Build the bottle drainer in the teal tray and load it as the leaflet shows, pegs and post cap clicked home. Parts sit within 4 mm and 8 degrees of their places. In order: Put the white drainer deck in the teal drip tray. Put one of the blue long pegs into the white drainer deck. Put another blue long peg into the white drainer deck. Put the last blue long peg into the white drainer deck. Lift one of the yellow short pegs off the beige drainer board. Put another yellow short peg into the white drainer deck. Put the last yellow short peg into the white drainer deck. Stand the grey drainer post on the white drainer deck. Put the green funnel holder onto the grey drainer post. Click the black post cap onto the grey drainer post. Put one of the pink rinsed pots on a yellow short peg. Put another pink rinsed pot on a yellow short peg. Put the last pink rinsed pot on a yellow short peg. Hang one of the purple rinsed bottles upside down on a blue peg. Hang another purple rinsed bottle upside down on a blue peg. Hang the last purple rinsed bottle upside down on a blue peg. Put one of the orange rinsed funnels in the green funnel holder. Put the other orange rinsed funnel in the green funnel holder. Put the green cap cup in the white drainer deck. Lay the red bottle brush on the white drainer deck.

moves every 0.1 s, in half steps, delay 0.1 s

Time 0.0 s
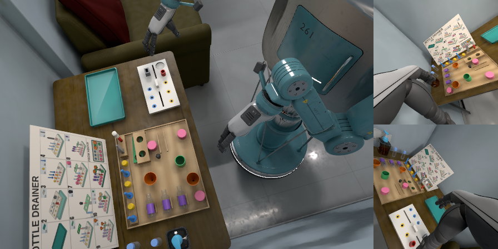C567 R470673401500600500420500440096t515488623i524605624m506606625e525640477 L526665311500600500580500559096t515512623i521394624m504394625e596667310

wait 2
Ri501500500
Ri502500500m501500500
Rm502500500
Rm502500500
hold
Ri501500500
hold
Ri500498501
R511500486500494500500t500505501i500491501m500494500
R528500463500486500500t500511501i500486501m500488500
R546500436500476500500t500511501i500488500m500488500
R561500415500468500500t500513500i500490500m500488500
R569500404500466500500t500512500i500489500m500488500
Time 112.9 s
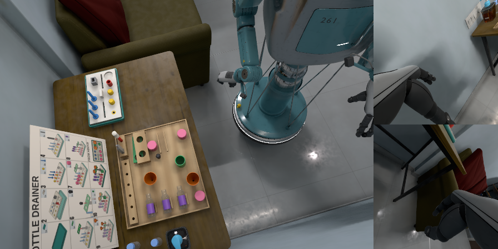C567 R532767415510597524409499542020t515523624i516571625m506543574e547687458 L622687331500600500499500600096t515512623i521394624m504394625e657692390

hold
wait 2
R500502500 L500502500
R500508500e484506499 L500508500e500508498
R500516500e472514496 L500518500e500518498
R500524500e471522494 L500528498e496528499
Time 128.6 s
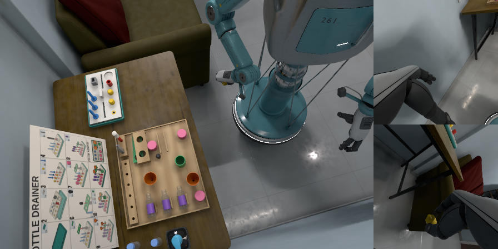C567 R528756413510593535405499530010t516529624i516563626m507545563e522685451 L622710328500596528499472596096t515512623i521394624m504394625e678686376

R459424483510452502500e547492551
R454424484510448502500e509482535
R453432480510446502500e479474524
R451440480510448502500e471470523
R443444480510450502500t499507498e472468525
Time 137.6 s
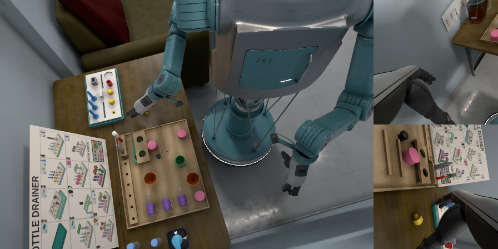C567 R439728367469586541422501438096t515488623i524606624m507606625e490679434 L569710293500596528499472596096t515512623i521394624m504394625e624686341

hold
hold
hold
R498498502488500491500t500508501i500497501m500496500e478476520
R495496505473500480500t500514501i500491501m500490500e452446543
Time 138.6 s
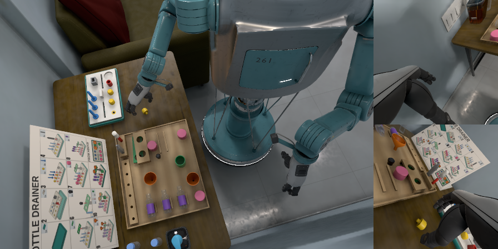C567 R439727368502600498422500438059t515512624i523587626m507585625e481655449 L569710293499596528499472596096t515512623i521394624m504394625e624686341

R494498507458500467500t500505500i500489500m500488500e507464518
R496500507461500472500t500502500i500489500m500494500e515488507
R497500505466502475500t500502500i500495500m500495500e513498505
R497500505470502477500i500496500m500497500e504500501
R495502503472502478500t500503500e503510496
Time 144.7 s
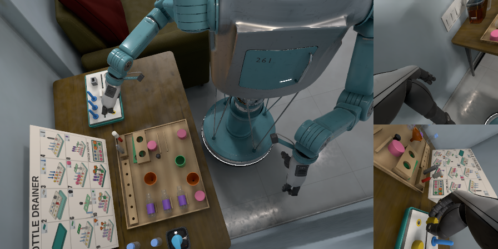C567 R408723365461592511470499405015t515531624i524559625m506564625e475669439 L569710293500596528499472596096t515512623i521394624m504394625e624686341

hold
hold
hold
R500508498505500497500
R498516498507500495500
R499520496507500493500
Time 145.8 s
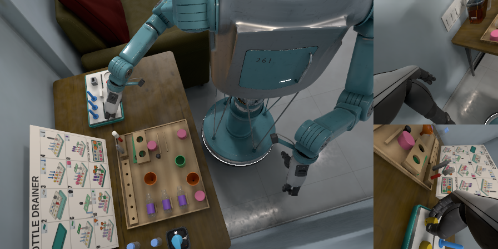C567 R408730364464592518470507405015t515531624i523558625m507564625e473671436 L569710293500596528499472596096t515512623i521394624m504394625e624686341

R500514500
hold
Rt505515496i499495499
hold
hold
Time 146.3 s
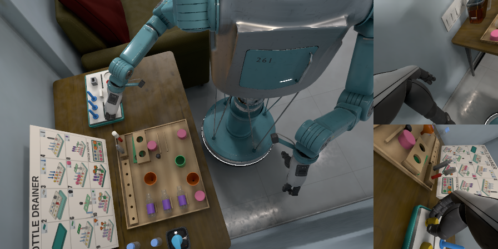C567 R408730364464592518470507405015t513531624i523557625m507564625e473671435 L569710293499596528499472596096t515512623i521394624m504394625e624686341

R500506502
R499500504t507515495
R500496502
R500492502
Rt501514496i499493497
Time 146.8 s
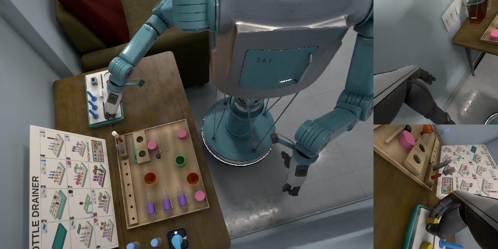C567 R408730364465592518470507405015t518531624i524559626m507563625e472671436 L569710293500596528499472596096t515512623i521394624m504394625e624686341

hold
hold
R496500497
R495500497
hold
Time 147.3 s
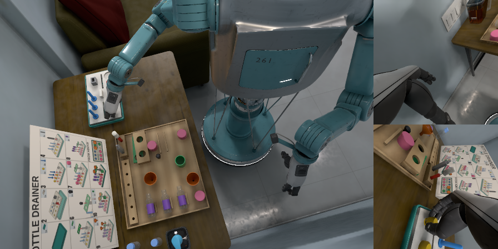C567 R407729364464592518470507405015t518531624i524559625m507563625e472671436 L569710293500596528499472596096t515512623i521394624m504394625e624686341

Rt499515496
hold
hold
hold
R500504502
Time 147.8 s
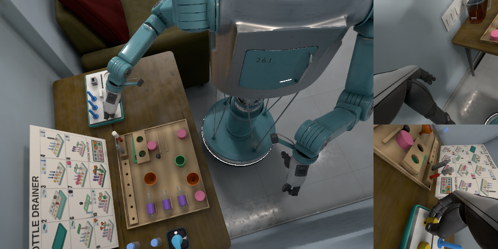C567 R407729364465592518470507405015t517531624i524558625m507563625e472671436 L569710293500596528499472596096t515512623i521394624m504394625e624686341

hold
R502506500
R500506500
R500506500
hold
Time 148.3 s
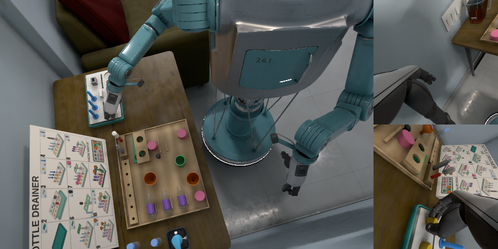C567 R407730364464592518470507405015t516531624i524558625m507563625e472671436 L569710293500596528499472596096t515512623i521394624m504394625e624686341

hold
hold
R500506500t501521493i498491497m499491496
R500508500t501522492m499490496
R500508500t501523492i498490497m499489496
hold
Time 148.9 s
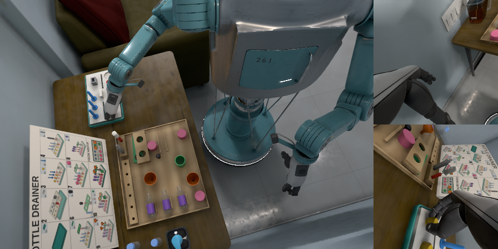C567 R407731364464592518470507405014t516531624i523558625m506563624e472671435 L569710293500596528499472596096t515512623i521394624m504394625e624686341

hold
hold
R498510502t503530487i498487495m500485493
R498514502t503532486i497486494
R500516502i497485494m499483492
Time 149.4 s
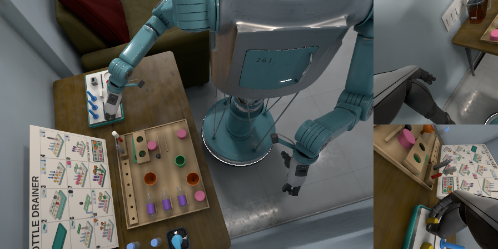C567 R407731364464592518470507405013t515532624i524557625m506563625e472672435 L569710293499596528499472596096t515512623i521394624m504394625e624686341

R500518502t504532486
hold
hold
hold
R499516504
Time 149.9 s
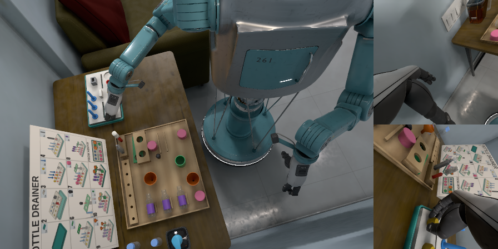C567 R407732364464592517470506405013t514532624i523556625m505563625e472672435 L569710293499596528499472596096t515512623i521394624m504394625e624686341

Ri498488495
hold
hold
hold
hold
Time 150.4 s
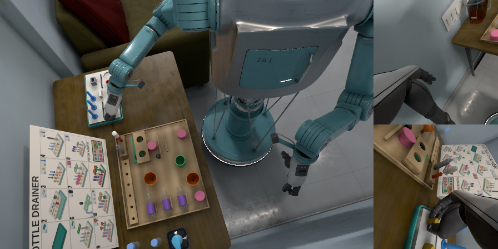C567 R407732364464592517470506405012t514532624i523555624m505563625e472672435 L569710293499596528499472596096t515512623i521394624m504394625e624686341

hold
hold
hold
hold
hold
hold
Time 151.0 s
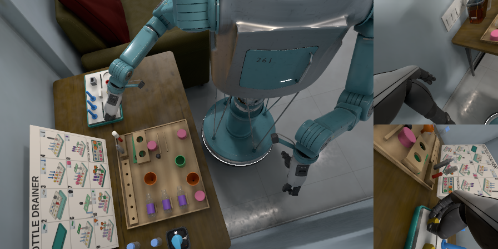C567 R407732364464592517470506405012t514532624i523555624m504563625e472672435 L569710293499596528499472596096t515512623i521394624m504394625e624686341

hold
hold
hold
hold
hold
Rt506533485i498490496m501482491
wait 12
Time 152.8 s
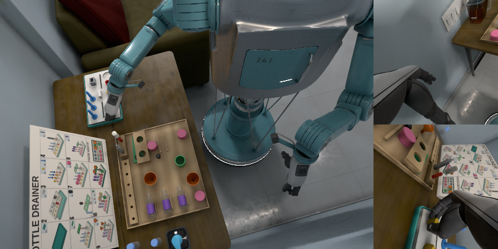C567 R407732364464592517470506405012t514532624i523554624m506563625e472672435 L569710293499596528499472596096t515512623i521394624m504394625e624686341

hold
Rt507533485
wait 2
R503520505t507535483i497489496m499481491
R503524505t507537482
R503524507t505536482i497485493m499482492
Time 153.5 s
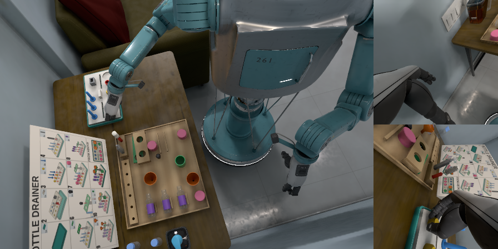C567 R407732364463591517470506405012t514532624i522554624m507563624e473672435 L569710293499596528499472596096t515512623i521394624m504394625e624686341

hold
hold
R501516504t503520493i499493497m499491496
R502508502t501500500i499500500m500499500
R500504500t500499500i500501500m500501500
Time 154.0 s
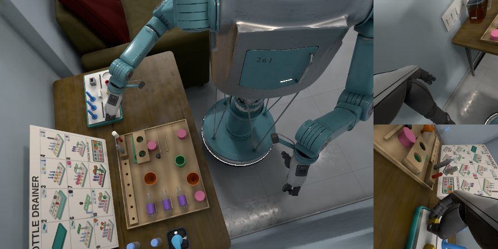C567 R407732364464592517470506405013t513531624i523554624m506564625e472672435 L569710293500596528499472596096t515512623i521394624m504394625e624686341

R500500500t500499500i500502500m500501500
R500498500t501499500i500504501m500502500
Rt501498500m500503500
Rt501492500i500514501m500509500
Rt501492500i501518500m500509500
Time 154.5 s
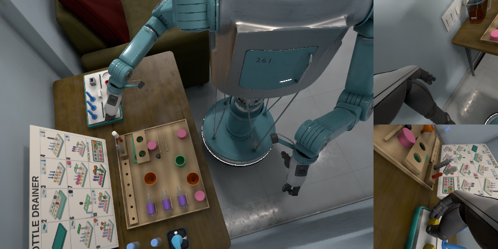C567 R407731364465592518470507405022t514527624i522559625m507568625e472672435 L569710293500596528499472596096t515512623i521394624m504394625e624686341

Rt501495500i501519500m500505500
Ri501515500m500500501
Ri501507500m500498500
Ri500497500
Ri500493501
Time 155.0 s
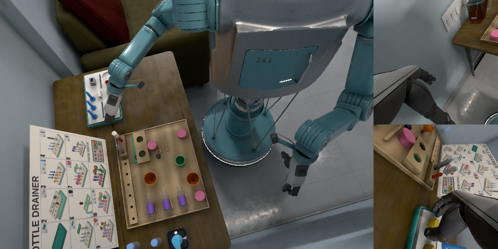C567 R407732364465592518470507405038t515521624i524578625m507572625e472672435 L569710293500596528499472596096t515512623i521394624m504394625e624686341

hold
R498496500498500498500
R495478503496500491500
R493460507491500482500
R488454508484498468500e463458513
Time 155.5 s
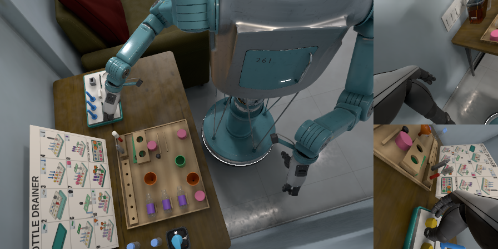C567 R407727364471594515471506405035t515521624i524572626m507572625e468667437 L569710293500596528499472596096t515512623i521394624m504394625e624686341

R484456509478498457500e465472501
R484464507480500459500e469482494
R489476504484500470500
R496488501491500484500
hold
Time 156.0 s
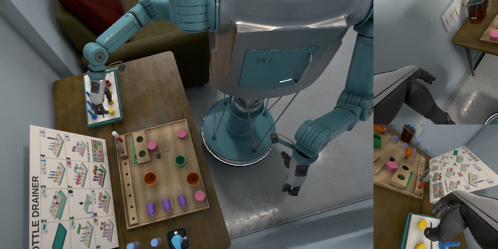C567 R405719365500600500472500404035t515521624i524572626m507572625e461662436 L569710293500596528499472596096t515512623i521394624m504394625e624686341

hold
hold
R500524500
R500548502
R500556502
R500546502500498500500
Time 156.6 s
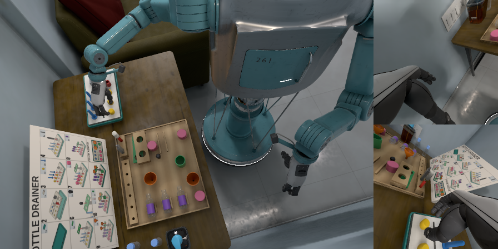C567 R405726365500600500472500404035t515521624i524572626m507572625e462666434 L569710293500596528499472596096t515512623i521394624m504394625e624686341

R502528500
R502510500
hold
hold
Rt500502500i500496500m500498500
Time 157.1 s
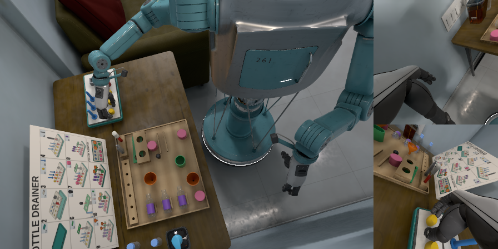C567 R405731365500600500473500404035t515521624i524572626m507572625e463667433 L569710293500596528499472596096t515512623i521394624m504394625e624686341

Rt500504500i500494500m500496500
Ri500494500m500496500
Rt500504500i500494499m500496500
Rt500504500i500494499m500496500
Rt500504500i500499500m500496500
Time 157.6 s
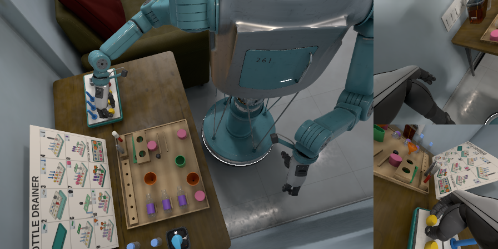C567 R405731365500600500473500404024t515526624i524564625m507566625e463667433 L569710293500596528499472596096t515512623i521394624m504394625e624686341

Rt500504500m500496500
Rt500504500m500496500
Rt500499500m500496500
Rt501507498i500496499m500497499
Rt502522492i499489496m499491495
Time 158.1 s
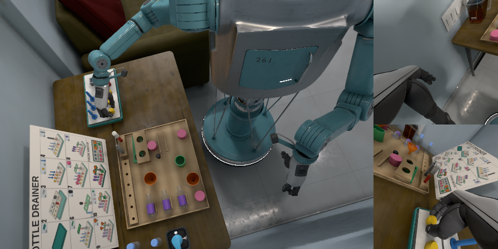C567 R405730365500600500473500404020t515528624i524564625m507562625e462667433 L569710293500596528499472596096t515512623i521394624m504394625e624686342

Rt504536484i497482493m499485492
R500502500t505538482i497481493m499482491
R500508500t504530487i497484494m499485493
R500516500t503525491i498487496m499487494
R500524500t503528488i497485495m498485493
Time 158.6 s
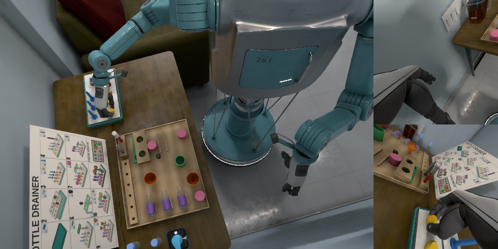C567 R405731365500600500473500404015t515532623i524562625m506562625e462667433 L569710293499596528499472596096t515512623i521394624m504394625e624686342

R500528500t504532486i497483494m499483492
R500524500t505535483i497481492m499482491
Rt505536483
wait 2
R502512500t502519493i498491497m500491496
R500506500t500500499i499500500m500499500
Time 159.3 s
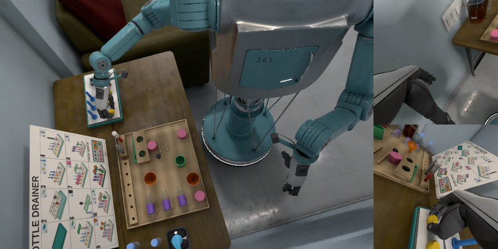C567 R404732365499600500473499404014t515533623i524562625m506562625e462668432 L569710294499596528499472596096t515512623i521394624m504394625e624686342

R500504500t500499500i500501500m500501500
R500502500t500499500i500501500m500501500
Rt500499500i500502500m500502500
R500500500t500498500i500503500m500503500
Rt500492500i500508500m500509500
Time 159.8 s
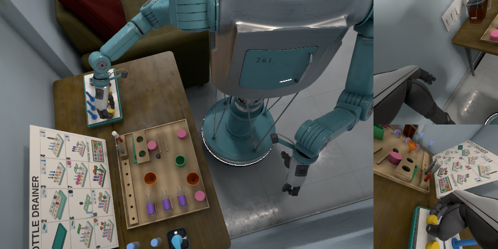C567 R404732365500600500473500404021t515529623i524565625m506565625e462668432 L569710293500596528499472596096t515512623i521394624m504394625e624686341

Rt500492501
Rm500505500
hold
R500498500
R500486500
R500474500t501500500
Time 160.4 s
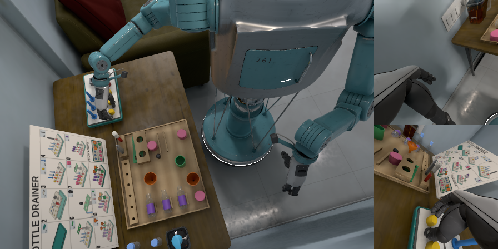C567 R404732365500600500473500404036t514521624i524572625m506572625e462667433 L569710293500596528499472596096t515512623i521394624m504394625e624686341

R500478500
hold
hold
hold
R507474497505508505500t500505500i499496500m500496500
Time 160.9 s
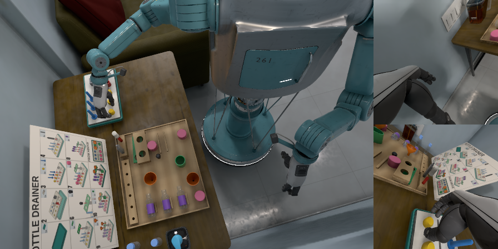C567 R404728365500600500473500404036t515521624i524572625m506572625e462666434 L569710293500596528499472596096t515512623i521394624m504394625e624686341

R519452498512518511500
R544454497519528516500i500496500m500496500e543510519
R564468495524536521500t500504500i500496500m500496500e567544504
R582480490529542526500i500499500m500498500e574562487
R588488488530546531500t501516496i499493499m500493498
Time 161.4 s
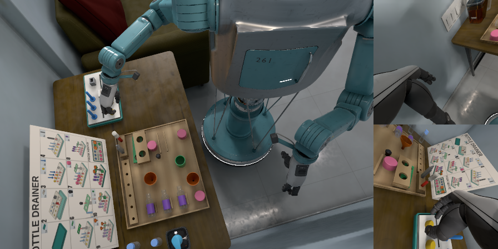C567 R417719365486597521448511415024t515527624i524567625m506566625e474672436 L569710293500596528499472596096t515512623i521394624m504394625e624686341

R578488479530548531500t500501500i500499500m500499500
R556484469531546529500t501513496i499493498m500493498
R518478451531546529500t499493502i501502501m500502501
R483470435531546529500
R451468420531544527500e448548326
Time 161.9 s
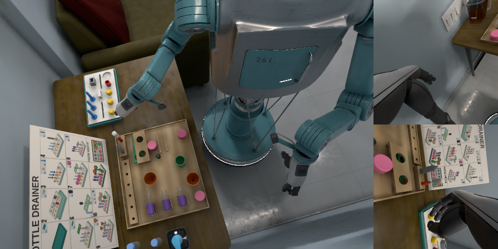C567 R427713356478582553415510449017t515532624i524564625m506564625e474690411 L569710293500596528499472596096t515512623i521394624m504394625e624686341

R436470413530540525500i500501500e473534317
R448478404524532521500e500520322
R470490398519524516500e521504337
R496502399512514511500e543496360
R515512407507506506500e556490387
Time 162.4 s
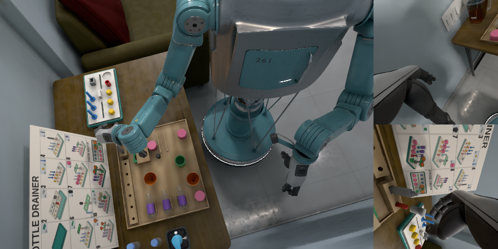C567 R417708332483566573403501477022t515528624i524565625m506565625e476694366 L569710293500596528499472596096t515512623i521394624m504394625e624686341

R523516427504502503500e544490423
R521514449502500502500
R512510474
hold
hold
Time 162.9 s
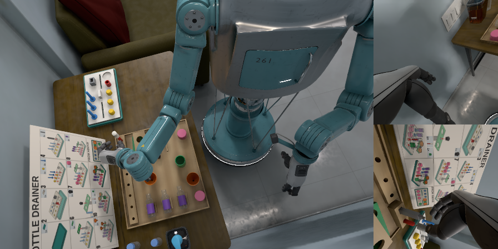C567 R421711320483564575402500478022t515528624i524565625m506565625e482692354 L569710293500596528499472596096t515512623i521394624m504394625e624686341

R500500502500500500500
R500504500
R500520500
R502538500
R500552502
R500556502
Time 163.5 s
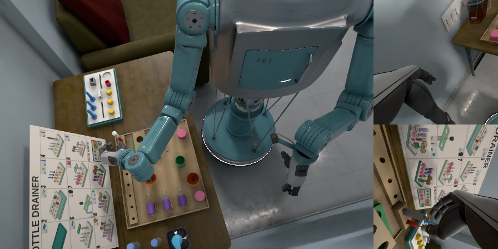C567 R421716320483564575402500478022t515528624i524565625m506565625e483692355 L569710293500596528499472596096t515512623i521394624m504394625e624686341

R500548500
R500536500
R500520500
R500508500
hold
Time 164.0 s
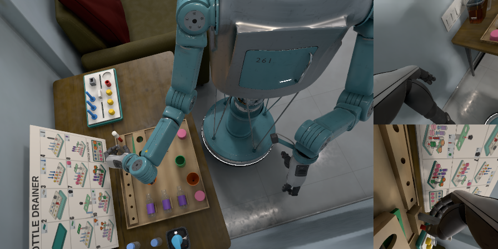C567 R421726320483564575402500478022t515528624i524565625m506565625e484693355 L569710293500596528499472596096t515512623i521394624m504394625e624686341

hold
Rt500504500i500498500m500498500
Rt500506500i500496500m500496500
Ri500496500m500496500
Rt500505500i500495500m500496500
Rt500505500i500495500m500496500
